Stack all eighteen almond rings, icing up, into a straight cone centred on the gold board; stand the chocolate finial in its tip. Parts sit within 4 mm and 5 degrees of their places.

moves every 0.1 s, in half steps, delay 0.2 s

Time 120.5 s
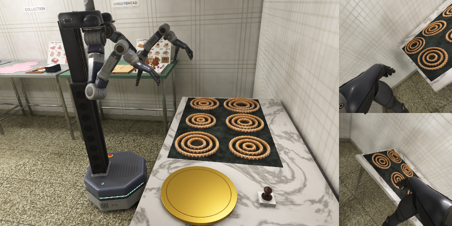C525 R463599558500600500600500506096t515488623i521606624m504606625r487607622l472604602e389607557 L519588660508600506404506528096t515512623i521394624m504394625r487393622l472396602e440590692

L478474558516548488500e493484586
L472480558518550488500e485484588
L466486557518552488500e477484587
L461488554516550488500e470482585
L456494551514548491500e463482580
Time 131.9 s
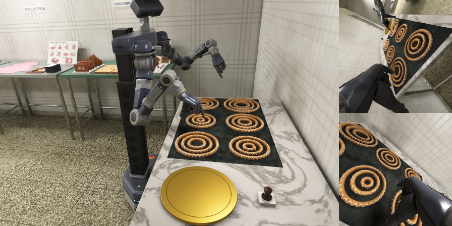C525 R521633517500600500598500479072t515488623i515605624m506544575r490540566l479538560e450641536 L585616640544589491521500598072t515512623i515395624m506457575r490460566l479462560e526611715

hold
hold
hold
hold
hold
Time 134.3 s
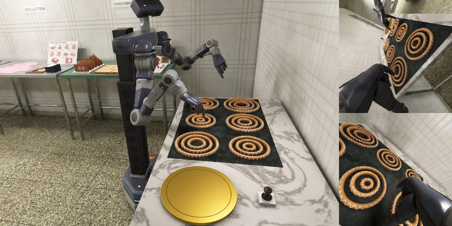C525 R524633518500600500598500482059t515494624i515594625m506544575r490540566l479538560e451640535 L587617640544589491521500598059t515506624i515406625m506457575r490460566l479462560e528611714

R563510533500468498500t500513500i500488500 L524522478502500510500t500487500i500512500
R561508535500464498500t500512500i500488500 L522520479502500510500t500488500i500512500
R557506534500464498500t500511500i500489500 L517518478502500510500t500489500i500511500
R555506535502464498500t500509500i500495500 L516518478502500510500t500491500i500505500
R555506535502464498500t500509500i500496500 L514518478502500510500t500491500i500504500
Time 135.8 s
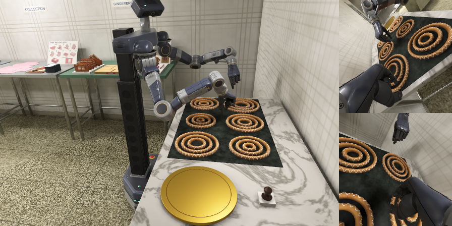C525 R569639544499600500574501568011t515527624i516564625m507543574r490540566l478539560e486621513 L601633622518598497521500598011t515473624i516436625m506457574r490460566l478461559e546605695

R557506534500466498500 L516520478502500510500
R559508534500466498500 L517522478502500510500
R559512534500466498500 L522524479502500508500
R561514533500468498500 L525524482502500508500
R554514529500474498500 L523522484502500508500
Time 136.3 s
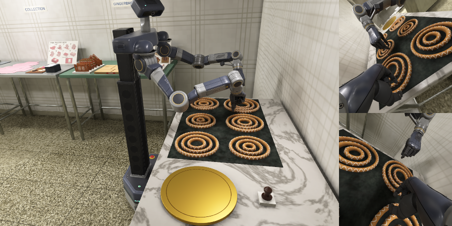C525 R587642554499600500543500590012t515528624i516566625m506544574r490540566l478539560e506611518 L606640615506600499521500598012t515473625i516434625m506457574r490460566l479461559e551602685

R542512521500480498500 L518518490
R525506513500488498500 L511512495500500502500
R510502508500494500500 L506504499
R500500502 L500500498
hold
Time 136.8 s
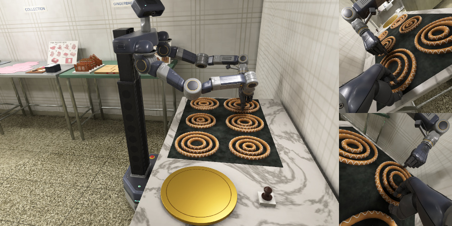C525 R601645561500600500522500598012t515528624i516566625m506544574r490540566l478539560e522600530 L612646612500600500522500598012t515473625i516434625m506457574r490460566l479461559e554598674

hold
R498500500
hold
hold
hold
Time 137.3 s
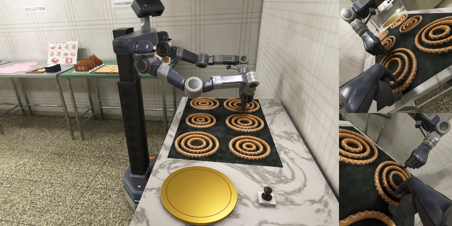C525 R601646561500600500521500598012t515528624i516566625m506544574r490540566l478539560e523599531 L613646611500600500522500598012t515473625i516434625m506457574r490460566l479461559e555597673

hold
R496496501
R494496501
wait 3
R496514501t500504500i500496500 L496514501t500493499i500504500
R496528501 L496526501
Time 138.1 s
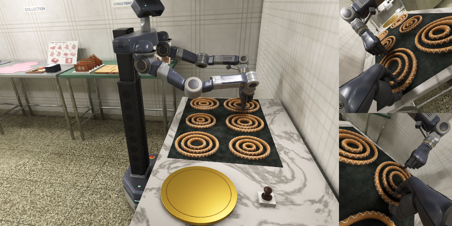C525 R601645561500600500521500598012t515528624i516566625m506544574r490540566l478539560e523600531 L612646611500600500521500598012t515473625i516434625m506457574r490460566l479461559e555598673

R498528500t500504500i500496500 L496526501t500494500i500504500
R498518500t500503500i500496500 L496518501t500497500i500504500
R496508501t499503500i500496500 L496510501t500497500i500504500
Rt500503500i500501500 Lt499496500i500504500
Rt500503500 Lt500498500i500501500
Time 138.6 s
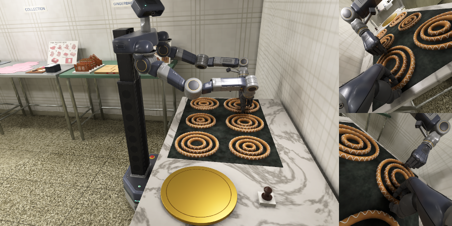C525 R601651561500600500521500598006t515532624i516562625m506543574r490540566l478539560e523601532 L612651612500600500521500598004t515466624i516438625m506457574r490460566l479461559e554600672

Rt500504500 Lt501497499i501505499m500500499r500500499
Rt500504500 Lt501493497i502508497m500500497r500500497l500500497
Rt500502499i500498499 Li501508497
Rt500505498i500493498m500500497r500500498l501500498 Lt500492498i501508498m500500497r500500497
Rt500506498i501492498r500500497 Lm500500497r500500497l501500498
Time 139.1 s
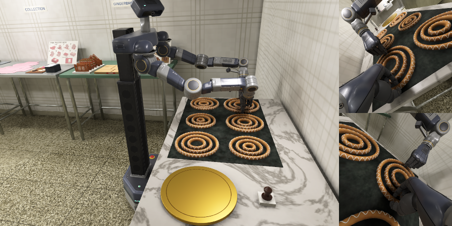C525 R601651561500600500521500598002t515536625i516563625m506544574r490540566l478539560e523601532 L612651611500600500521500598001t515464624i516441625m506456572r490460564l479460558e554599672

Rm500500497r500500497l501500497 Lm500500497l501499498
Ri501494499m500500497r500500497 Lm500500497r500500497l500499498
Rm500500497r500500497l501500498
Rt501507498m500500497r500500497l500500498 Lm500500497r500499497l500500498
hold
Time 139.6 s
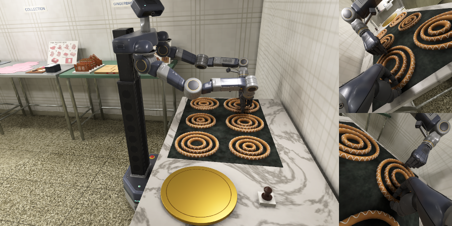C525 R601651561500600500521500598001t515536624i516560625m507544571r490540563l479540557e523601532 L612651611500600500521500598001t515464624i516441626m506456568r490460560l479460555e554600672

R498500498m500500497r500501497l500500498 L497500503m500500497l500499498
R498496498 L497496503e502492502
R496486501m500500497r500501498l501501498 L497488503m500499498r499499499e505488503
R496478499 L496478501
R488472491e494488483 L490472492
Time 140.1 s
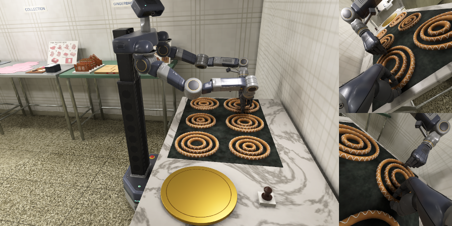C525 R601651561500600500521500598000t515537624i516561625m507544566r490541558l479540553e523601532 L612651611500600500522500598001t515464624i516440626m507456564r490459557l478459552e554599673

R477472481t500506498i501494498m500501499r500501499l500501499 L480472482
R460482460500502500500 L462480459
R445490441 L447490440500502500500
R432494425500502500500 L438494426
R426498420500504500500 L432496419500504500500e497512478
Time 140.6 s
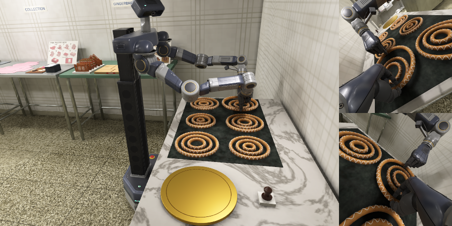C525 R597645557500600500522500598001t515537624i516561625m507545564r490542557l479541552e519602525 L608645607500600500521500598001t515464624i516440626m507455564r490458557l478459552e554599674

R424500419 L430498419e498508474
R425498421500504500500 L430500419500504500500e498508466
R425498423500504500500 L432500419500504500500e497506460
R425498421500504502500 L432498419500504500500e498504455
R425498421500504502500 L432498419500504500500e496502454
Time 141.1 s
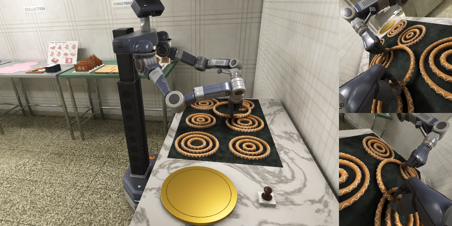C525 R576645533501600500525500597001t515537624i516561625m507545564r490542557l479541552e500610512 L589645583500600501525499597001t515464624i516440626m507455564r490458557l478459552e552603669

R425498421500504502500 L432498419498506500500e497498449
R425498423500504500500 L433498421
R425498423498504500500e447498481 L433498421500504500500
R425498423498504502500e450492481 L433498421500504500500
R425498423500504502500e453488482 L433498421498504500500
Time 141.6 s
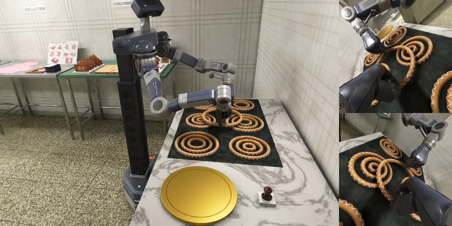C525 R555645510501600500529499596001t515537624i516561625m507545564r490542557l479541552e482614506 L570645560500600500529500596001t515464624i516440626m507455564r490458557l478459552e552603656

R427498422500504500500i501492498r499501500e450478477 L433498421498504498500
R427498422498504500500e446464471 L433498421500504498500
R425498423e451462474 L431500421500504500500
R427498422500504500500e463468482 L433498421498504500500
R435498431e477476487 L439498430t501492497r500499499
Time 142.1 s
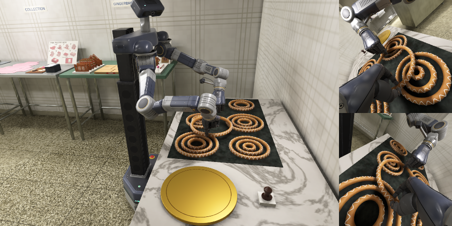C525 R535645488500600500533500594001t515537624i516561625m507545564r490543557l479541552e467610500 L552645537500600501533499594001t515464624i516440626m507455564r490458557l478459552e547600637

R446498443e487478489 L450496442500502498500
R460496460498502502500 L464496459
R474496475 L476498475
R487498489 L488498491498500500500
hold
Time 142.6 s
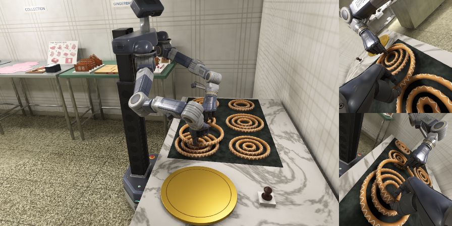C525 R520645472500600501535499594001t515537624i516560625m507545564r490543557l479541552e459603496 L538645520500600501535499594001t515464624i516440626m507455564r490458556l478458552e538595620

hold
hold
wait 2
Lt501493498i501509497
R499496504 L499498506
hold
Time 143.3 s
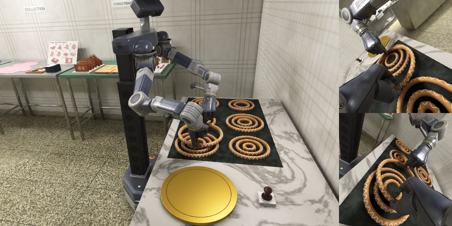C525 R519645471500600500535500594001t515537624i516561625m507545564r490543557l479541552e459603496 L538645519500600500535500594001t515464624i516440626m507455564r490458556l478458552e537595619

hold
hold
B500499500
B500492500
B499479500
B499469500
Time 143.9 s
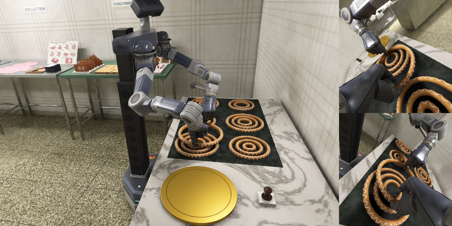C525 R519645471500600500535500594001t515537624i516561625m507545564r490543557l479541552e459603496 L538645519500600500535500594001t515464624i516440626m507455564r490458556l478458552e537595619

B499467500
B499473500
B499485500
B500494500
B501491500
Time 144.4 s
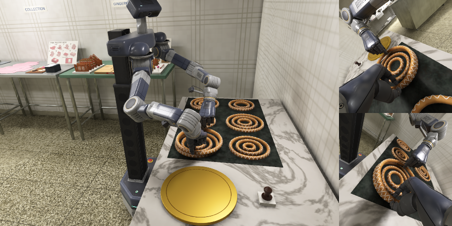C525 R515646456500600501535499594001t515537624i516561625m507545564r490543557l479541552e456603482 L534645504500600501535499594001t515464624i516440626m507455564r490458556l478458552e533595605

B502482500
B503472500
Rt501505499 B503464499
B503456499
B504452500
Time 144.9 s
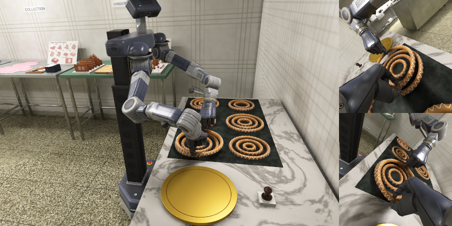C525 R515644452500600499535501594001t515537624i516561625m507545564r490543557l479541552e455603474 L534644501500600499535501594001t515464624i516441626m507455564r490458556l478458552e532595596

B504448500
B504446500
B504445500
B504446499
B504447499
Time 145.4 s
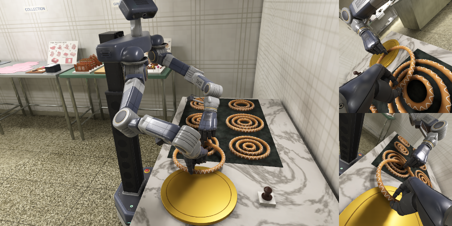C525 R511644422500600500535500594001t516537624i516561625m507545564r490543557l479541552e451603447 L529645470500600500535500594001t515464624i516441626m507455564r490458556l478458552e529595570

B504451499
B504456500
B503462500
B503469500
B502477500
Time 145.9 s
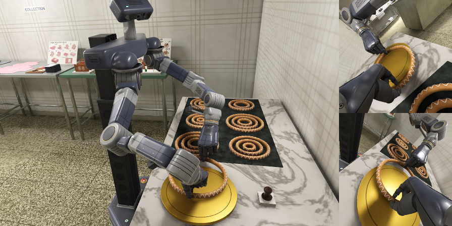C525 R507645394500600500536500593001t516537624i516561625m507545564r490543557l479541552e447603419 L525645442500600500536500593001t515464624i516441626m507455564r490458556l478458552e525595542

B501485500
hold
hold
hold
hold
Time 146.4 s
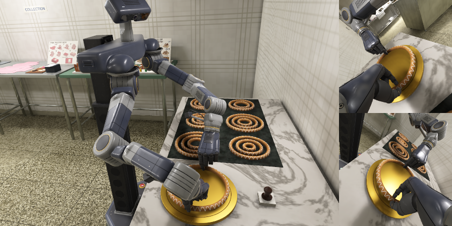C525 R505645382500600500536500593001t516537624i516561625m507545564r490543557l479541552e445603408 L524645431500600500536500593001t515464624i516441626m507455564r490458556l478458552e524596531

hold
hold
hold
hold
hold
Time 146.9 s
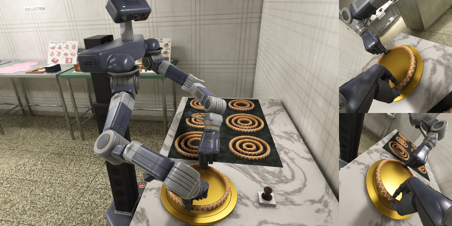C525 R505645383500600500536500593001t516537624i516561625m507545564r490543557l479541552e445603408 L524645431500600500535500593001t515464624i516440626m507455564r490458556l478458552e523595531

hold
R500510500 L500510500
R501520496 L501520496
R502518498 L500518498
R500510502 L498510502
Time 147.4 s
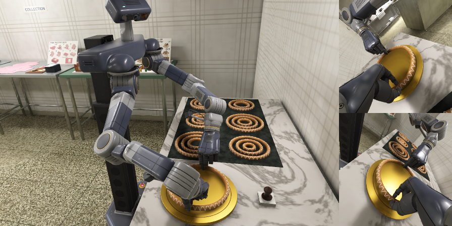C525 R505645383500600500536500593001t516537624i516561625m507545564r490543557l479541552e445603408 L524646431500600500535500593001t515464624i516440626m507455564r490458556l478458552e523596531

R498504502 L499504504
hold
hold
R498500502t500503499i500496499 Lt501496499i501504499
R497498503t500499500i500499500 L499500504t500499500i500499500
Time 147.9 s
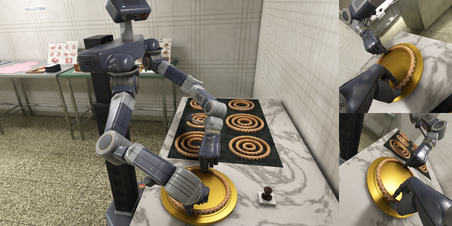C525 R506648382500600500536500593001t515536624i516561625m507545564r490543557l479541552e446603409 L524648430500600500536500593002t516464624i516440626m507455564r490458556l478458552e522596530

Rt500498500i500502500 L499498504t500502500i500498500
R498496502t500497500i500503500 Lt500503500i500497500
R498490502t500496500i500504500 L497490503t500504500i499497500
R498480502t500493500i500505500m500500502r500500502l500499502 L497482503t500506500i499494500m500500502r500501502l500500502
R498470502i500502500m500498504r500498503l501498503 L498470502t500505500i500496500m500501505r500501504l501502503
R499462506m500499503r500499503l500498505e496478491 L499462506i500498500m500500505l500501503
R501458520m500498505e481472490 L501458520t500502500m500501507r500501506l501502503
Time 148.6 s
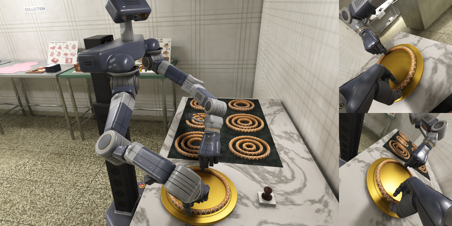C525 R506646382500600500536500593010t515530624i516566625m507545565r490542558l478541553e446603408 L524646430500600500535500593010t515470624i515434626m507455565r490458558l478459553e522596530

R503460540m500498504r501498504l500500504e471472490 L501460539l501502503
R508470570500498500500i499500500m500499504l501500502e462480496 L503472569500498500500r500501504l501501503
R510484596r500499503l501500502e464504506 L505486595m499500502r500500502
R512492606502498500500m499501502r500500502e473526514 L506492607500498502500r500500502l500500501
R512496608502496500500e483532516 L504496606500496502500l500500501
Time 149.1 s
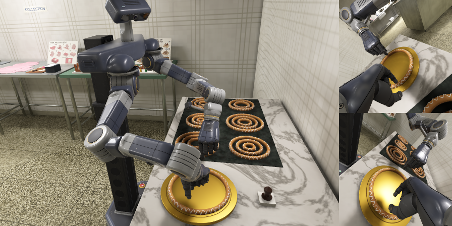C525 R507637390500600500535501594011t515528624i515566626m507542571r491539563l478539558e439597406 L525637438500600500535500594012t515472624i515433626m507457572r490460564l479462558e529596539

R512498606m500501502r500501501e491530514 L503500604m500500501e521526594
R511498604500498500500r500501501e497526513 L505500603502498500500e515524593
R511498604500496500500e505524511 L505498603502496500500e506524591
R514498606502496500500e510524510 L505498603e498526591
R514500606502496500500e514522509 L505502603500498502500e490526591
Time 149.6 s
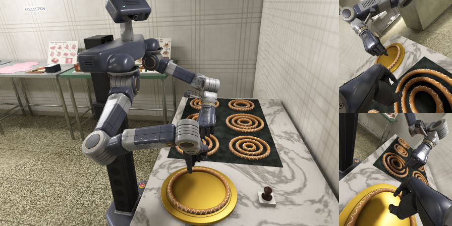C525 R511636422499600499532501595012t515528624i515567626m507543574r490540566l479539559e434604410 L527636470501600500532500595012t515473624i515433626m506457574r490460566l479461559e537604566

R511506604e518522508 L505506603500498502500e482526590
R510516598502498498500e519526512 L506516599502498502500
R508526590502498498500e520528516 L504530591502498502500
R507534568500498500500e516526515 L503536567
R504536546e509522514 L502536545
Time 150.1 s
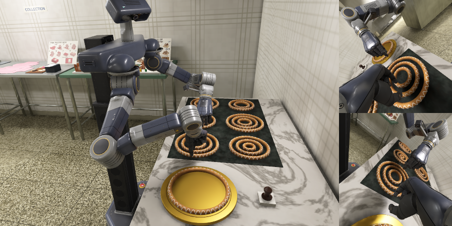C525 R514639450500600500529500596012t515528624i515567626m507543574r491540566l479539559e438610413 L529639497500600500529500596012t515473624i515433626m506457574r490460566l479461559e533612592

R502524526e502516510 L501526524502500500500
R500512510e501508504 L501514512
R499504504
L498500502
hold
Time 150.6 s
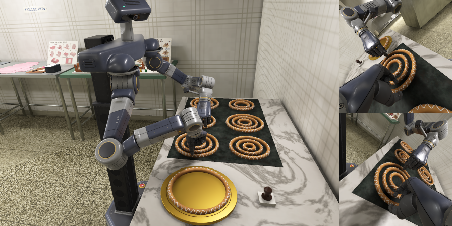C525 R516646459499600500529501596012t515528624i515567626m507543574r491540566l479539559e441615416 L530646506500600500528500596012t515473624i515433626m506457574r490460566l479461559e526618602

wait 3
R498500500
L498500500
hold
L498498500
hold
R498500500t500504500i501495500 L498502502t500496500i500505500
R498512500t500505500i501494500 L498514500t500495500i500506500
R498526500i501494500 L500524500i500506500
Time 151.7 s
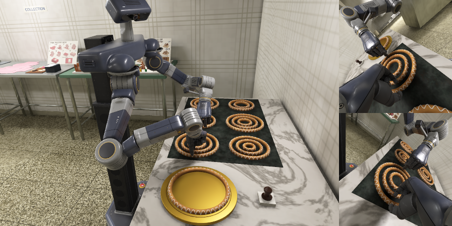C525 R516646459499600500529500596012t515528624i515566626m507543574r491540566l479539559e441616416 L529646506500600500528500596012t515472624i515433626m506457574r490460566l479461559e526618602

R498526500t500504500i500494500 L500524500t500496500i501506500
R498518500t500504500i500494500 L498520500t500496500i501506500
R498508500t500504500i500499500 Lt500496500
R498504500t499500500i501497499 L498504502t500499500
Rt500504499i501492498 Lt500495498i501508497m500500499r500500499
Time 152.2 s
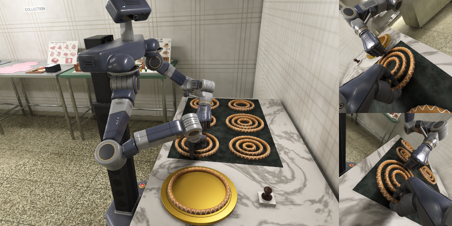C525 R516651459500600500529500596002t515534624i515559626m507543574r491540566l479539559e439618418 L530651505500600500528500596002t515466625i516441626m506457574r490460566l479461559e524620602

Rt501507498i502488497m500500497r500500497l500500497 Lt501493497i502510496m500500497r500500497l501500497
hold
Rm500500497r500500497l501500497 Li501509497m500500497r500500497
Rm500500497r499500497l501501498 Lm500500497r500500497l501499497
Rm500500497l501501498 Lm500500497r500500497
Rm500500497r500500497l500500498 Lm500500497r500500497l500500498
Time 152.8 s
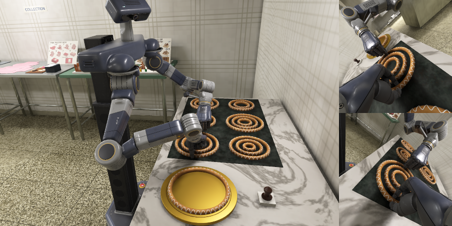C525 R516651459500600500529500596001t515535625i516558626m507543571r491540563l479539557e439618418 L530651505500600500528500596001t515466624i516442626m506457572r490460563l479461557e524620602

Rm500500497l500500498 Lm500500497r500499497l500499498
Rm500500497r500501497l500500498
Lm500500497r500499498l500499499
Rm500501498l500501499
R498500498 L499500504
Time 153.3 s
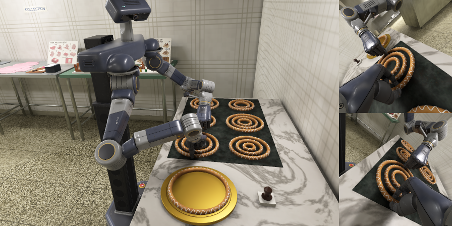C525 R516651459500600500529500596001t515535625i516558626m507543567r490540559l479540553e439618418 L529651505500600500528500596001t515466624i516442626m506456567r490460559l479460553e524620602

R498496498i501490497r500501499l500501499 L499496504m500499498r500499499l500499499
R498488498 L498488502
R498478498 L498478500
R496472491 L499472494
R495472477 L498472480
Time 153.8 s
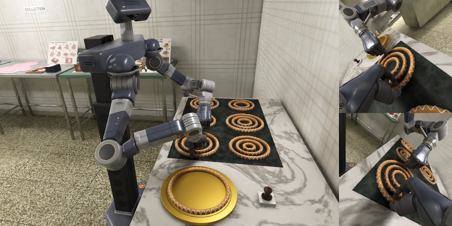C525 R516650459499600500529500596001t516535624i516558626m507544564r490542557l478541552e440618418 L529650505500600500528500596002t515465624i516442626m506455564r490458557l478459551e524620602

R492480448e489480488 L495480452
R490488422e483476488 L491488426
R489484406e484472485 L490484410
R488476400500500500500e490468482 L488476404
R487476396e494468481 L489478400
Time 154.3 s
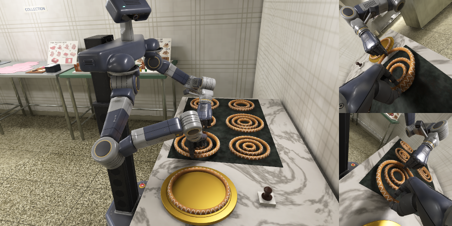C525 R515644448500600500529500596001t516535624i516559626m507544564r490542557l478541551e438613415 L528644495499600500528500596002t515465624i516442626m506455563r490458557l478458551e531615592

R487484396e498470482 L489484398
R489494396e505472485 L487492398
R488498394e511470483 L487498398
R486500394e516468482 L489502396
R487500396e523468483 L489500396t501495499r499499499
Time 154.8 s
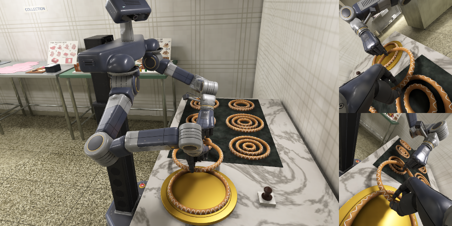C525 R512640423500600501529499596001t516535624i516559627m507544564r490542557l478541551e436605411 L526640470499600501529500596002t515465623i516442626m506455563r490458557l478458551e536607566

R487500398e531466483 L489500400
R488502404e537464483 L489500406
R490500422 L491500424
R493498442 L493500444
R494498466 L497500468
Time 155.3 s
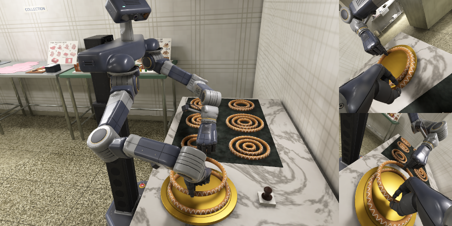C525 R509641391500600501529499596001t516536624i515559627m507544564r490542557l478541551e442597406 L523641438499600501529499596001t515465624i516441626m506455563r490457556l478458551e529598539

R497498486 L497498486
R497498497
L498498502
hold
hold
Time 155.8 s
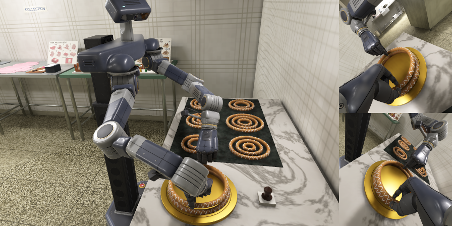C525 R508641382500600500528500596001t516536624i515559627m507544564r490542557l478541551e447593405 L522641429500600500529500596001t515465624i516441626m506455563r490457556l478458551e523595530

R498508502 L499510504
R499518504 L499518506
R499518504 L499518506
R498512502 L501512504
hold
